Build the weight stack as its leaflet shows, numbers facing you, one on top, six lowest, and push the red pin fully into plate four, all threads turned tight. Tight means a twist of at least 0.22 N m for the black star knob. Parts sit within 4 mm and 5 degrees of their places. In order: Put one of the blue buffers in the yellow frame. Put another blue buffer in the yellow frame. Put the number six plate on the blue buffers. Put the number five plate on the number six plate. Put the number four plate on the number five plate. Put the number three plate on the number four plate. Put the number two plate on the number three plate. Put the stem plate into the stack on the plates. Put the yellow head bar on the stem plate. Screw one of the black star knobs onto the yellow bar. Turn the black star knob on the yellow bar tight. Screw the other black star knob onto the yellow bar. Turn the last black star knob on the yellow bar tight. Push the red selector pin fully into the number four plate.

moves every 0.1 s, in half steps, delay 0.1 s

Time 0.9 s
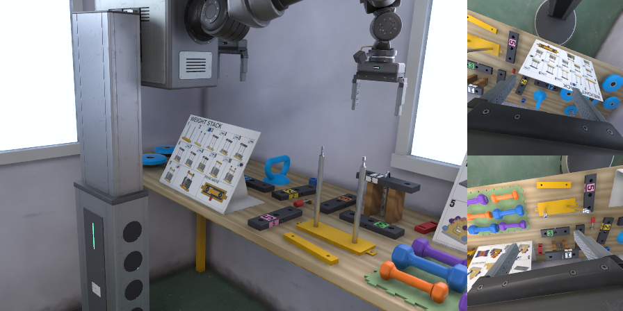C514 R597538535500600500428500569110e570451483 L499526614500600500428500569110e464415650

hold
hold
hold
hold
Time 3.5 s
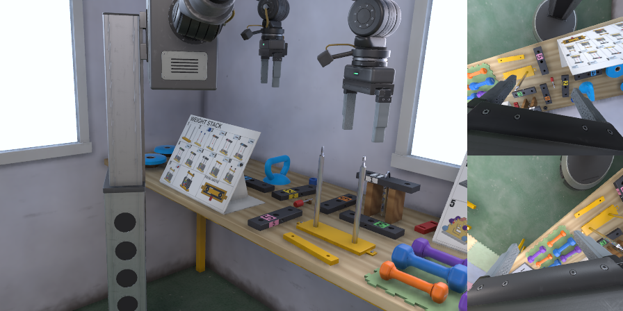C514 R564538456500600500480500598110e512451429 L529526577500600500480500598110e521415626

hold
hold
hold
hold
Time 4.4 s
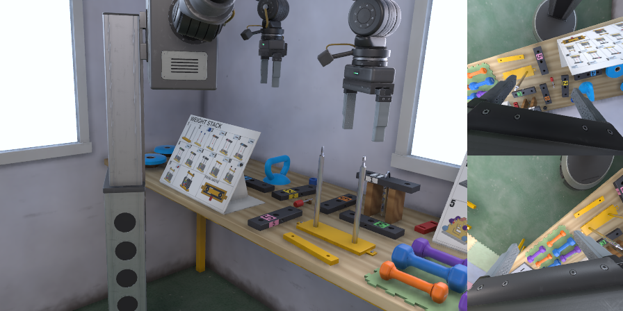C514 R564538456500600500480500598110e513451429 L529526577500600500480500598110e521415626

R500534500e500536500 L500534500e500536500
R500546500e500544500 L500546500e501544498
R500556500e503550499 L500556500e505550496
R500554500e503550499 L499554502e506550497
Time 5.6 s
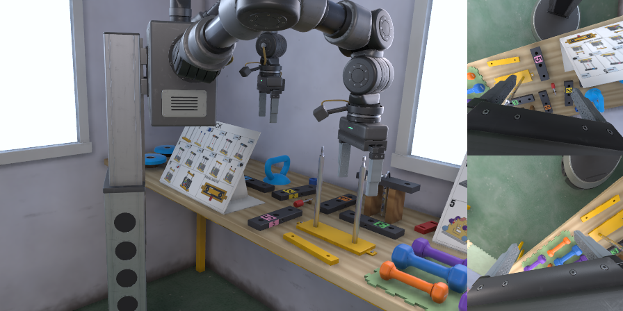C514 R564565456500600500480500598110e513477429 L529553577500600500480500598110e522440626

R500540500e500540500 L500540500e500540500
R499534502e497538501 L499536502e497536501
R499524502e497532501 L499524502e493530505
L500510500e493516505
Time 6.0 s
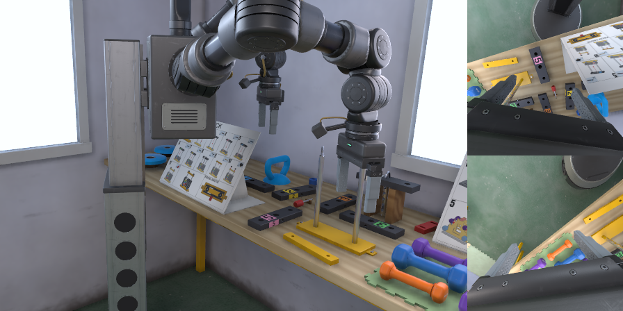C514 R564573456500600500480500598110e513485429 L529561577500600500480500598110e521449626

hold
hold
R500502500
hold
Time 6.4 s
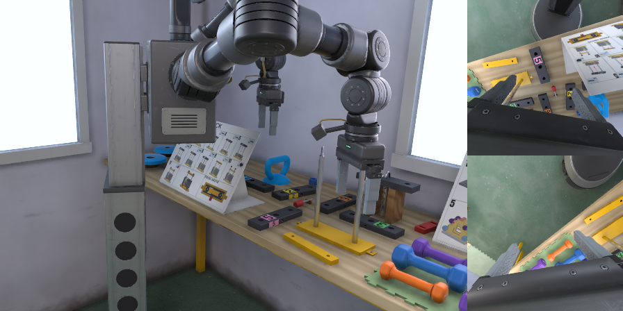C514 R564573456500600500480500598110e512487429 L529561577500600500480500598110e520450627

L499502502
L498500512500494500500
L496498528499486502495
L494496552498472503500
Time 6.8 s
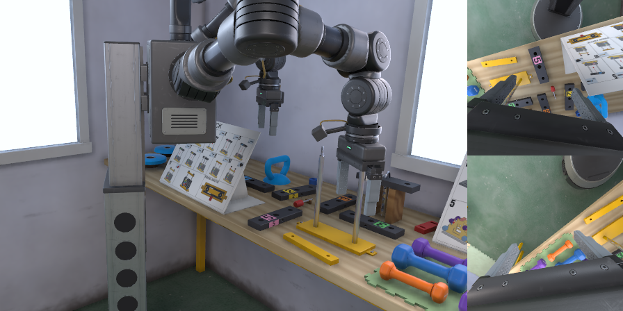C514 R564574456500600500480500598110e513487429 L529561579500600500477500597110e520450627

L493494577498460503491
L493494597498450503500e494490596
L490496610497442505495e486492609
L492498615496438507500e481498618
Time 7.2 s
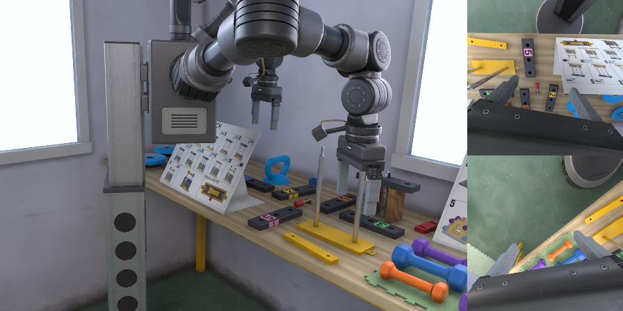C514 R564574456500600500480500598110e513487429 L528560596497600498449501586097e521449642

L496500613497438505495
L498506612497438505500
L502512609495438504495
L507516610494440503500
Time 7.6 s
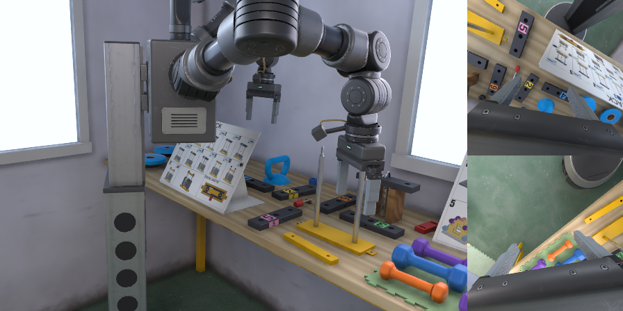C514 R564574456500600500480500598110e513487429 L528561619495600493416500554087e516450668

L509518609495440501496e462562635
L514524609495438501500e459586640
L518530609495438501495e453592627
L521534609496438500500e444590611
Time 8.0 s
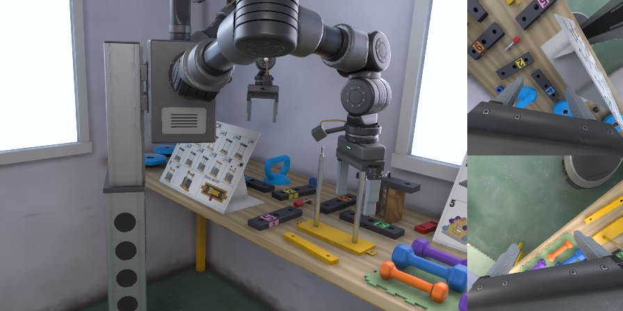C514 R564574456500600500480500598110e513487429 L530565642498599486401500513078e509463697

L520534606496438500496e437590598
L514534605496438500500e429590588
L509532606497438498497e421578575
L502530605496438495500e414576562
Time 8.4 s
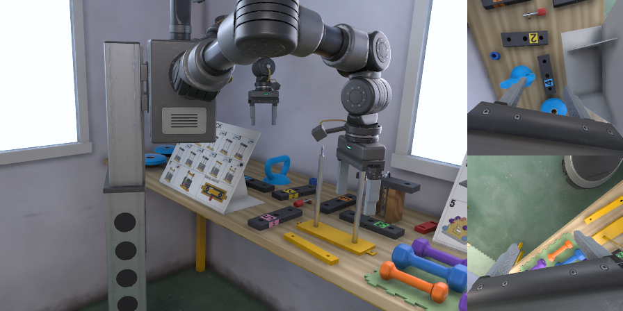C514 R564574456500600500480500598110e513487429 L534572664505598482405499468071e495482719

L496528604496440495500e410572552
L488526606496440495500
L481526606499438495496
L472524606499438495500
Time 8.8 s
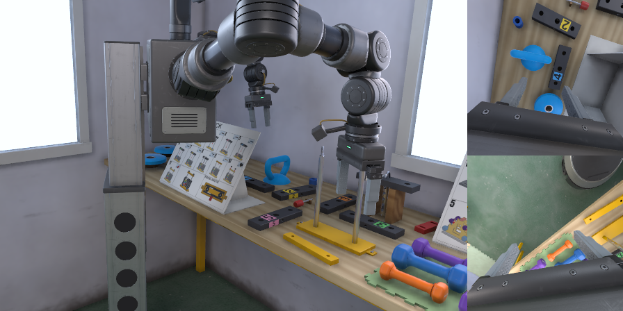C514 R564573456500600500480500598110e513487429 L533579686515597483428499430067e476497731

L465520606499438495500
L458518605499438495500
L454518605499440493500
L453520607499438493500
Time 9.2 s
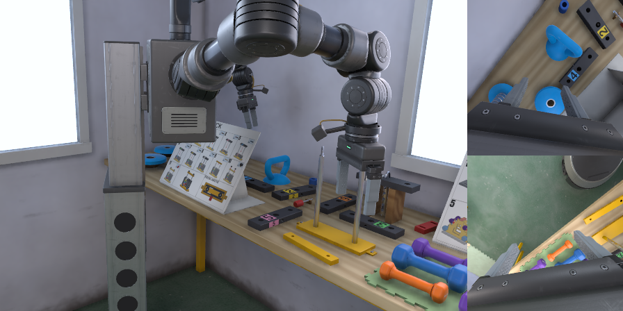C514 R564574456500600500480500598110e513487429 L525583709525596491466500406066e454509736

L453518607501438494497
L453518607501438494500
R500500500 L452518608501438494500e434530486
L451518610504438493500e442514485
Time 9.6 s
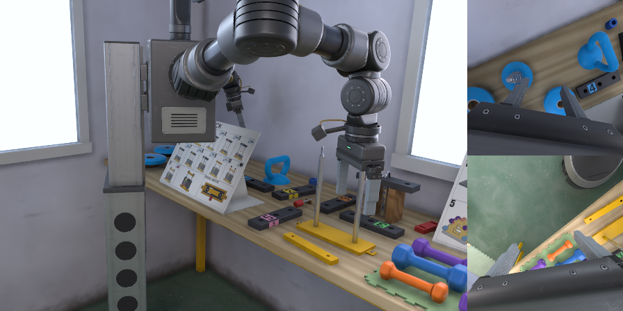C514 R564574456500600500480500598110e513487429 L515587731531595502511499401063e436521734

L449516609506440494500
L449516609506438494500
L450516607506438494497
L449518606506438494500
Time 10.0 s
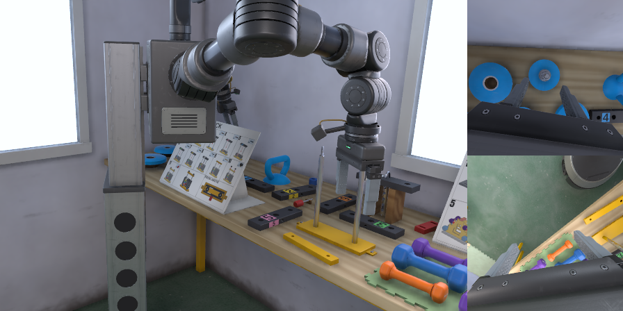C514 R564573456500600500480500598110e513487429 L504591754530593519553500415061e425524731

L448522604507440495500e487506495
L444526599506440497500e497508498
L444528595506440497500
L443528587508442498500
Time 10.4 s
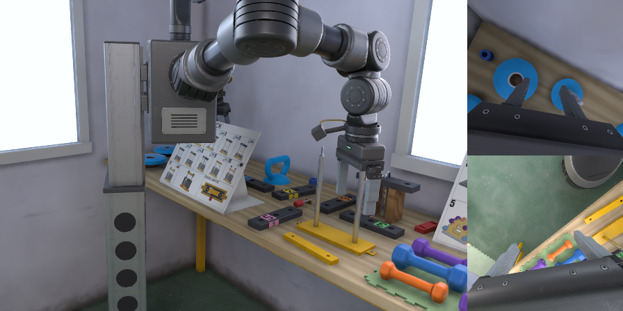C514 R564573456500600500480500598110e513487429 L492597775521592533584500447060e422525730

L445530581508446498497
L443532576508448498497
L446532571508450498497
L446534566507450499500
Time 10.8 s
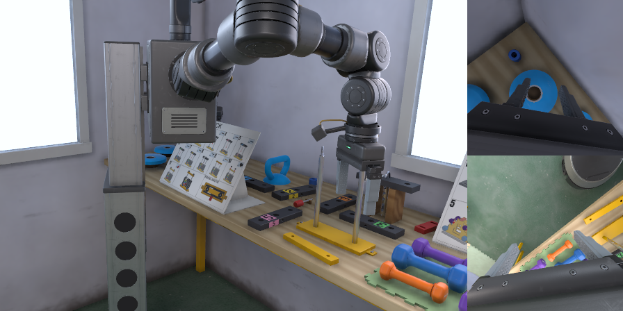C514 R564573456500600500480500598110e513487429 L479604792507590543599500483057e424524731

L446536562506452501500
L449536556506456501500
L450534552506458501500
L455530546506462501500
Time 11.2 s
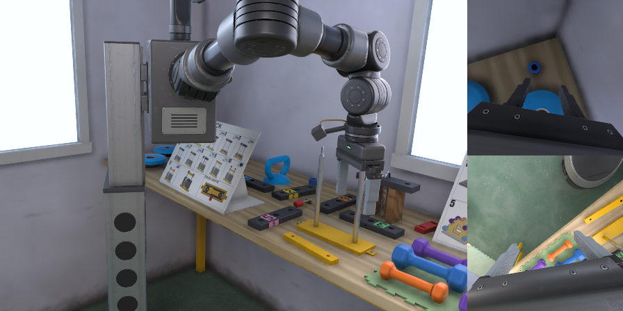C514 R564573456500600500480500598110e513487429 L467612805491588546598501518057e434522733

L464526539506468501500
L474520529504476500500
Re500498500 L479514520502482501500e539516504
L486508513502488501500
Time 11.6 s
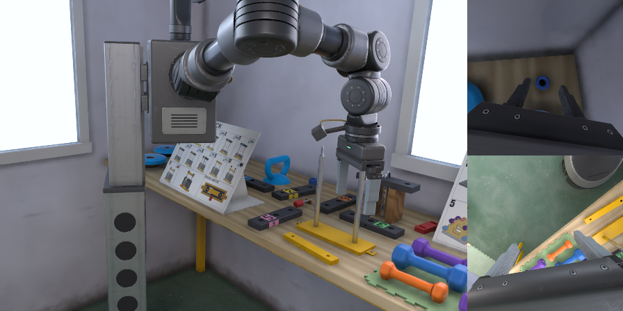C514 R564574456500600500480500598110e513487429 L460617812481587546592500539057e447522735

L489506507
L498502503500498500500
hold
hold
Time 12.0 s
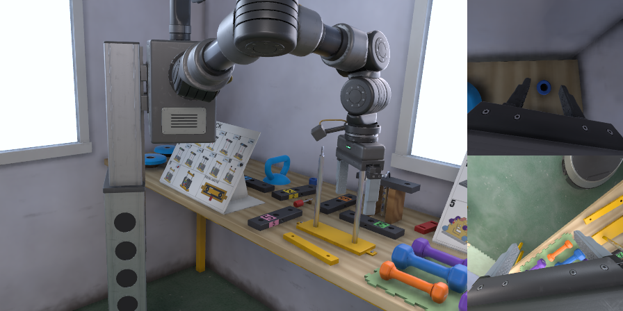C514 R564573456500600500480500598110e513487429 L458618814479587545590500543057e450524736

hold
hold
L500508500
L502516501
L501530503
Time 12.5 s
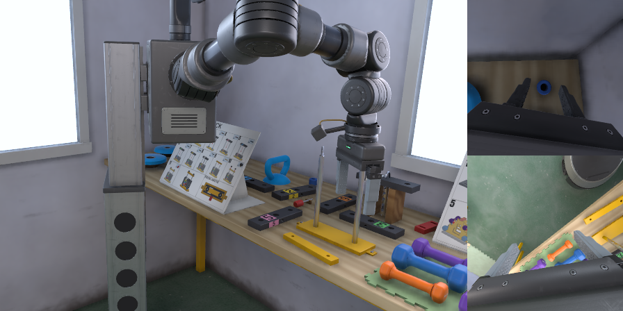C514 R564573456500600500480500598110e513487429 L458619814478587545590500543057e451525736

L503542502
L502548501
L502544501501500498500
L500532500
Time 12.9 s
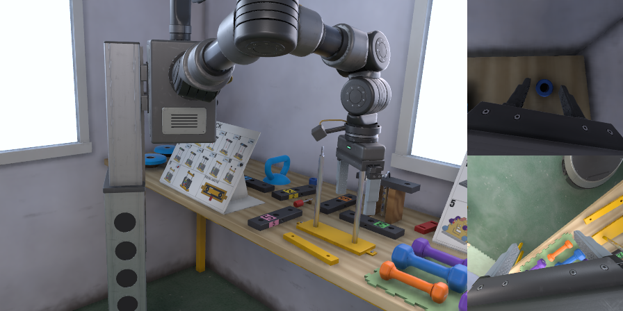C514 R564573456500600500480500598110e513487429 L459628814478587545590500543057e457530735

L500518500500500500460
L502510501500500500460
L500504500500500500460
hold
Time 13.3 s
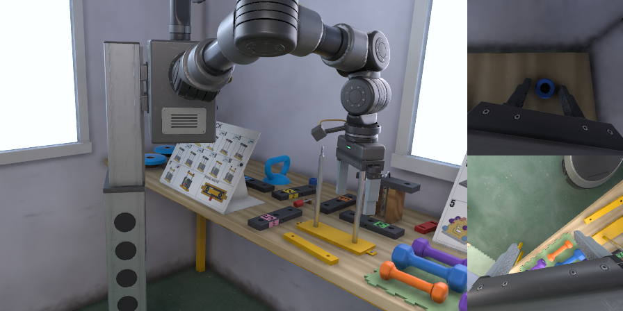C514 R564573456500600500480500598110e513487429 L459632814479587545590500543057e460534734

L500500500
hold
L500498500
L500492500500500500460
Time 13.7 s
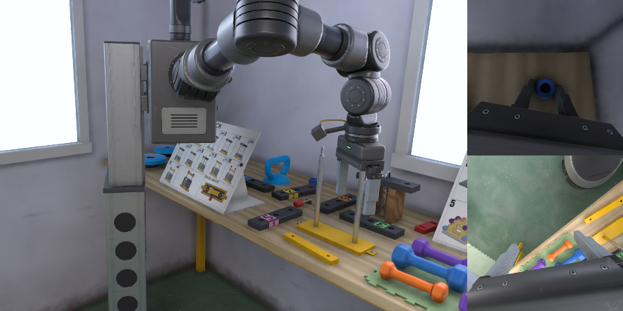C514 R564573456500600500480500598110e513487429 L459632814479587545590500543036e460534734

L500482500
L498462499
L500444500
L500434500
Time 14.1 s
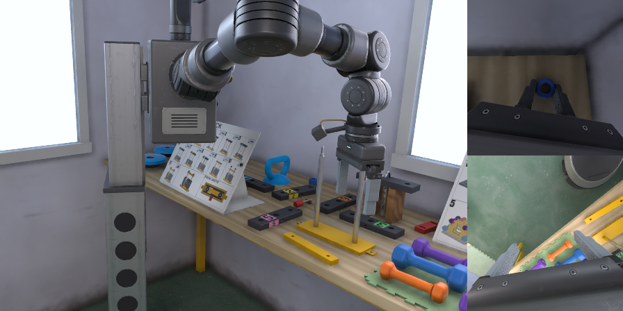C514 R564573456500600500480500598110e513487429 L459626814479587545590500543035e457531735

L498432499
L498436499
L500448500
L500466500
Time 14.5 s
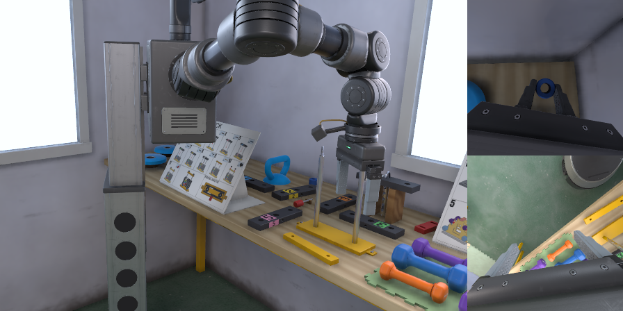C514 R564574456500600500480500598110e513487429 L459613814479587545590500543035e448523735

L502484501
L500494500
hold
L500500500
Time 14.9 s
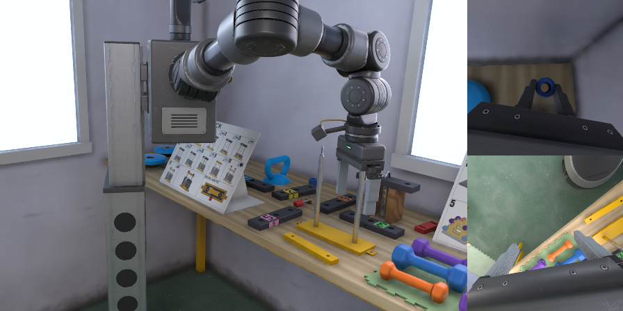C514 R564573456500600500480500598110e513487429 L459609814479587545590500543035e446521735

hold
L501500498
L508498493
L520494486
L539488472500502500500
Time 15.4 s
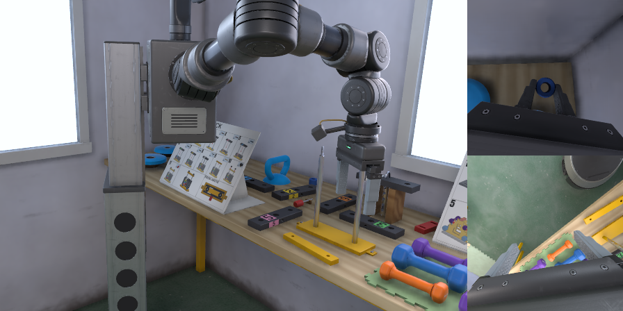C514 R564573456500600500480500598110e513487429 L460609813479587545590500543035e446521735

L557482457
L576478444500504500500
L585476436500506500500
L587474432499506502500
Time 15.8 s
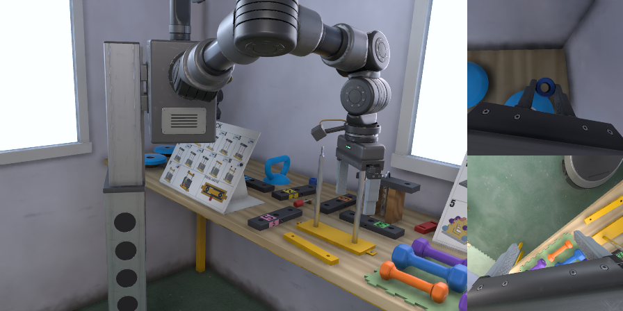C514 R564573456500600500480500598110e513487429 L473605803480586546591500540035e444520735

L584474428499508502500
L585474424500512500500
L576474423498514499500
L565476431498514499500
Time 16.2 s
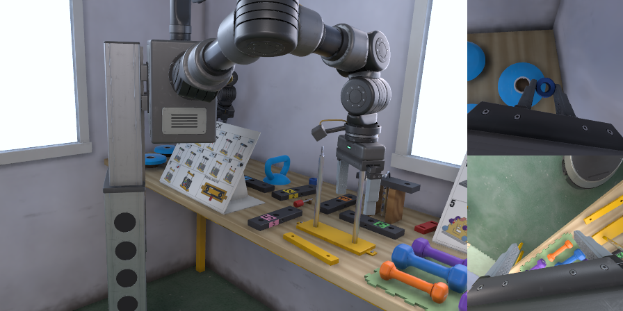C514 R564573456500600500480500598110e513487429 L490600788483586548594500534035e448519736

L553480440499514502500
Re500500500 L546482443499514502500e522488501
Re502500501 L543482444498514499500e522476501
Re502500501 L543482444498516499500e523466499
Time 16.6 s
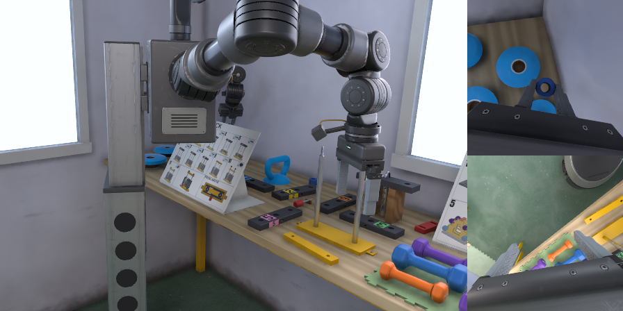C514 R564573456500600500480500598110e513487429 L501595775488586549597500524035e452517736

L540480442500518500500e524464498
L546476432500520500500e532460497
L554474418499524502500e544454495
L559470409499528502500e553448491
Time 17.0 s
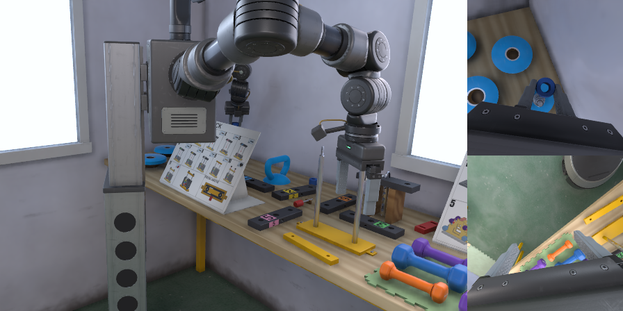C514 R564573456500600500480500598110e513487429 L510591761495586550599499510035e458510736

L561470406499530502500e560450488
L563470405497530501500e567454483
L563470405498530499500e569454480
L563470405498528499500
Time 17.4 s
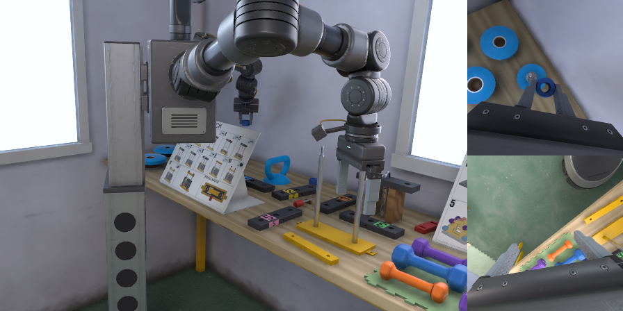C514 R564573456500600500480500598110e513487429 L522584742505586550599500489035e470499733

L563470405498528499500
L563474405499528502500e582452461
L563474405499526502500e587440448
L566472404500524500500e587442441
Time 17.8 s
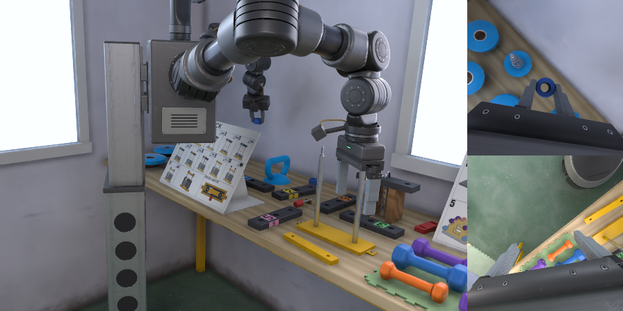C514 R564573456500600500480500598110e513487429 L535578722515586548595501469035e486490726

L563474405498524499500e578454441
L563476405498522499500
L565476406498522499500
L565478406500520500500
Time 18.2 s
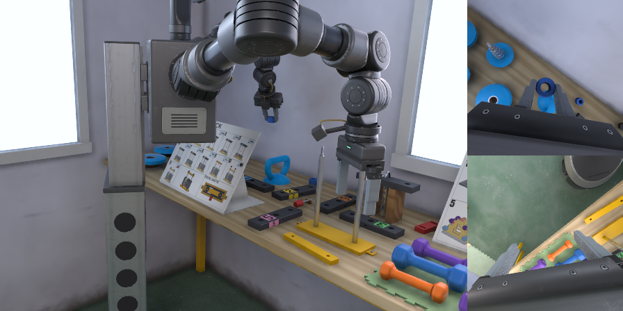C514 R564573456500600500480500598110e513487429 L548573701523586545589500454035e503479713

L565480406500518500500
L566480404500518500500e560462415
L565478406500518500500e551456411
L565476406498518499500e544466415
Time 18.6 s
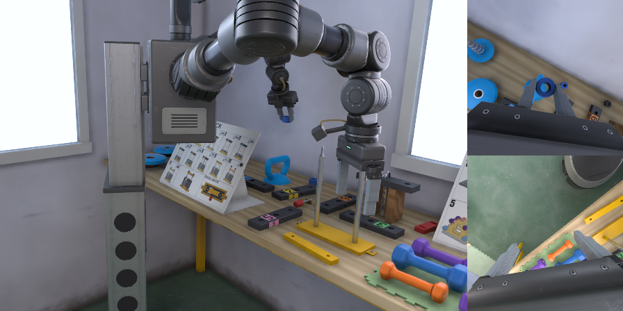C514 R564574456500600500480500598110e513487429 L561569681529586541581501442035e517473697

L562478407498518499500
L564478408500518500500
L564480408500518500500
L564480408500518500500
